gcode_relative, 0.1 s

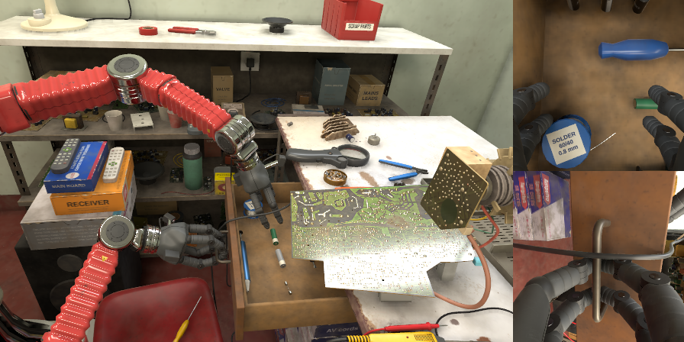R 670 33 27, 93 10 -34, 34 4 94, 0, tips 18 -6 147, 18 3 145, -18 5 145, -18 -5 145. L 805 159 44, 40 -3 -91, 0 -100 3, 99, tips 18 58 147, 18 -57 147, -18 -58 147, -18 58 147. Camera 649 -573 629, 13 84 -53, 99 -12 5

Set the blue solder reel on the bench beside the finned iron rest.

T2 G91 G1 X-1.6 Y-1.6 Z0.6 A0.0 B0.0 C0.0 S99.6
